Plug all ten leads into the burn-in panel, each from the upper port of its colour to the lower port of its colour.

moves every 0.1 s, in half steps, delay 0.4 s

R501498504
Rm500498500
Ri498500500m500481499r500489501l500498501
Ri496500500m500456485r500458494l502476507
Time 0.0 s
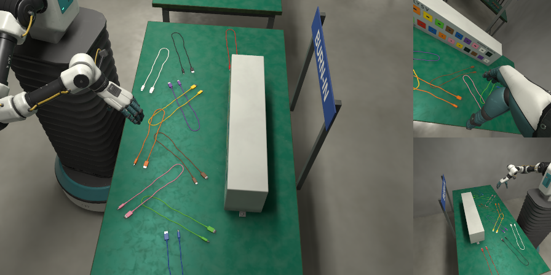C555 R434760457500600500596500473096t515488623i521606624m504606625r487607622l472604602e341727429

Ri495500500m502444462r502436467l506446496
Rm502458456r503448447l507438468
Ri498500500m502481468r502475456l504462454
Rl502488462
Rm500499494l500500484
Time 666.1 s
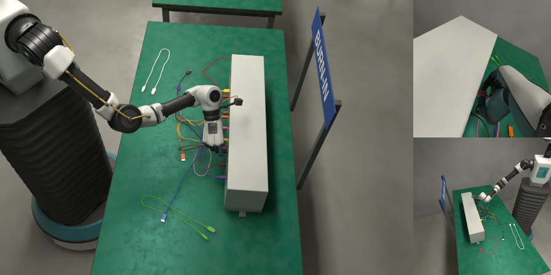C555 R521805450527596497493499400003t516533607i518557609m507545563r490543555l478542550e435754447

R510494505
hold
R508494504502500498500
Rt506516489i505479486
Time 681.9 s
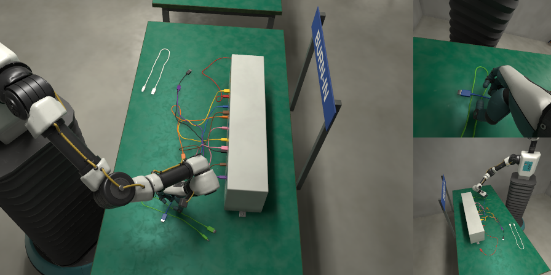C555 R473824400483595475416500555017t517525607i517569608m507544574r490540566l479539559e438743375

R498494502
hold
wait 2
R485512485500496500500
R474526470
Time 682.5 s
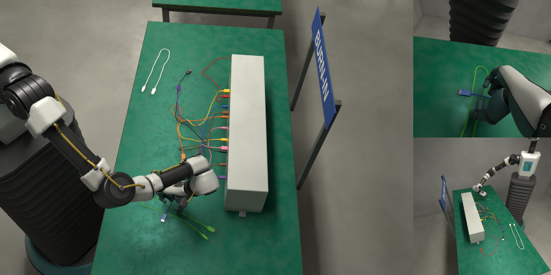C555 R473824400484595475416500555017t517525607i517569608m507544574r490540566l479539559e438743375

R472534468500496500500
R479532477500496498500
R489530489
R494524498
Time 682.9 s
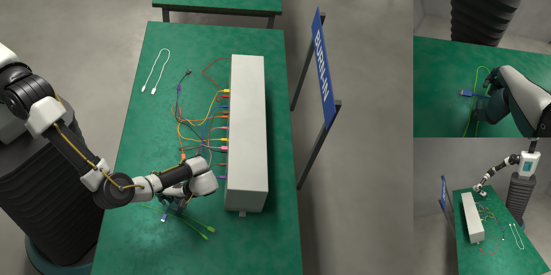C555 R473824399484595475416500554017t517525607i517569608m507544574r490540566l479539559e438743374

R498514504
R498504502500500500500
hold
hold
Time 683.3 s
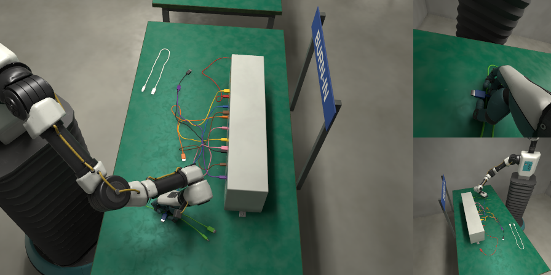C555 R469833394485596475415500552017t517525607i517569608m507544574r490540566l479539559e435746374

Rt500504501i500496501
R498502502
Ri500495501
Ri500495500
